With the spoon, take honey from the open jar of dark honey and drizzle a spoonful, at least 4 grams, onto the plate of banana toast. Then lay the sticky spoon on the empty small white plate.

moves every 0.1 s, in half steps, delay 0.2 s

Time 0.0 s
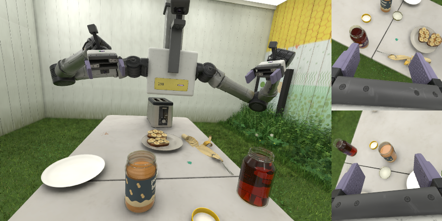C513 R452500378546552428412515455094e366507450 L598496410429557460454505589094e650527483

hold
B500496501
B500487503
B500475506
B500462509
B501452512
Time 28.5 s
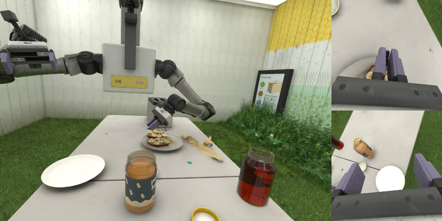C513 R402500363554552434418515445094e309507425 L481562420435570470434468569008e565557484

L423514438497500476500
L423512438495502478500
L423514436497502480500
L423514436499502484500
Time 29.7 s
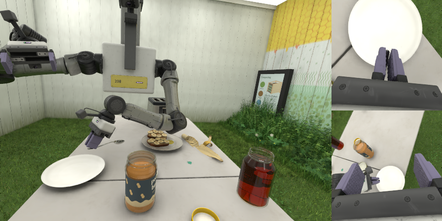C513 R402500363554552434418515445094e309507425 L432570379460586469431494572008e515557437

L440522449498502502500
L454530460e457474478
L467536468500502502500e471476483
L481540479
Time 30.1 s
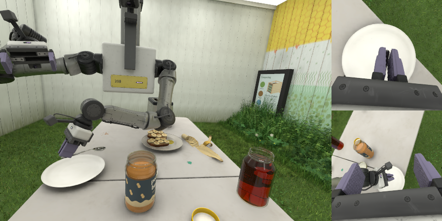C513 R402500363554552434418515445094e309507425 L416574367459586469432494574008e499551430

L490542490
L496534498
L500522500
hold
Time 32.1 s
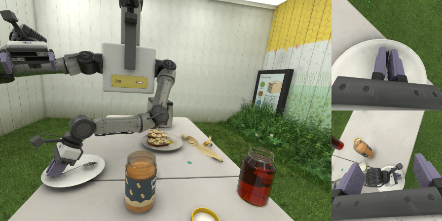C513 R402500363554552434418515445094e309507425 L411588362458586470433494574008e492549429

hold
hold
hold
hold
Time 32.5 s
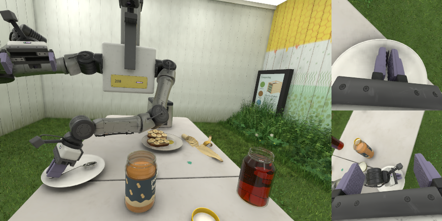C513 R402500363554552434418515445094e309507425 L411588362458586469433494574008e492549429

hold
L500500500500500500524
hold
hold
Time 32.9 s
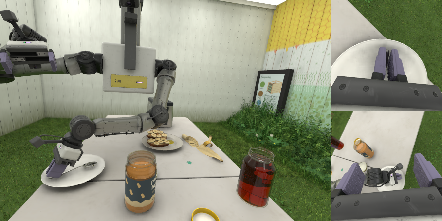C513 R402500363554552434418515445094e309507425 L411588362458586469433494574008e492549429

hold
hold
hold
hold
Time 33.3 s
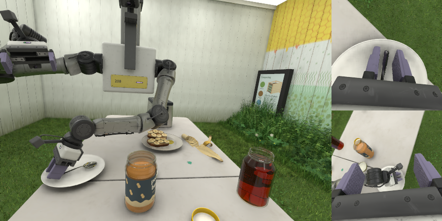C513 R402500363554552434418515445094e309507425 L411588362458586469433494574031e492549429

hold
hold
hold
L500490500
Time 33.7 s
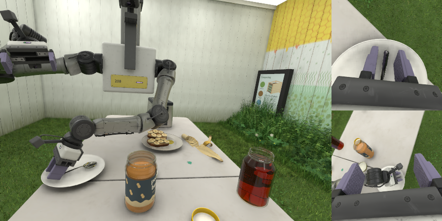C513 R402500363554552434418515445094e309507425 L411588362458586469433494574032e492549429

L500478502500500500508
L504460502
L508446504500500500522
L516434509
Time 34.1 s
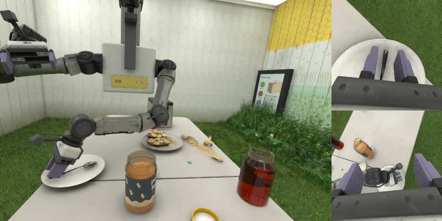C513 R402500363554552434418515445094e309507425 L411586362458586469433494574032e493549429

L519428515500500500540
L525422519500500500535
L529420521500500500540
L527428519500500500532
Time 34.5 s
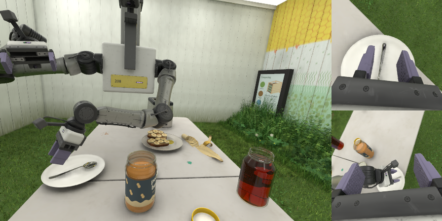C513 R402500363554552434418515445094e309507425 L414570365458585469433494574053e500546425

L523438517500500500528e518490493
L515456513
L510474508
hold
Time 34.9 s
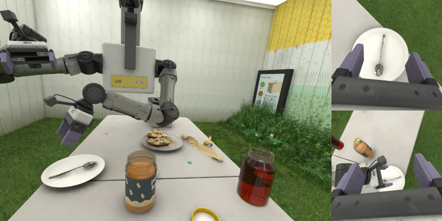C513 R402500363554552434418515445094e309507425 L420557368458585469433494574084e504544424

hold
hold
hold
hold
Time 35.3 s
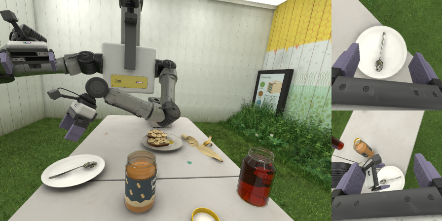C513 R402500363554552434418515445094e309507425 L421553369458585469433494574094e505543423

hold
hold
hold
hold
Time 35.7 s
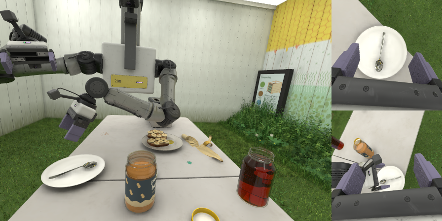C513 R402500363554552434418515445094e309507425 L421553369458585469433494574094e505543423

hold
hold
hold
hold
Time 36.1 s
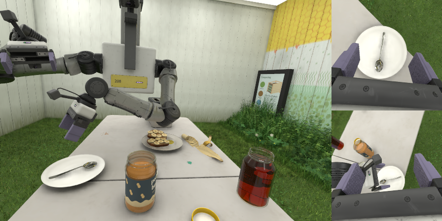C513 R402500363554552434418515445094e309507425 L421553369458585469433494574094e505543423

hold
hold
hold
hold
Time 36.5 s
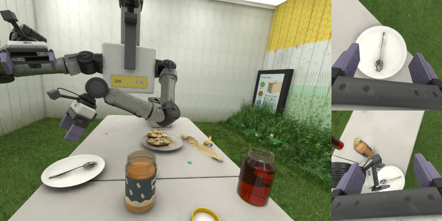C513 R402500363554552434418515445094e309507425 L421553369458585469433494574094e505543423

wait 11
L500498500
done
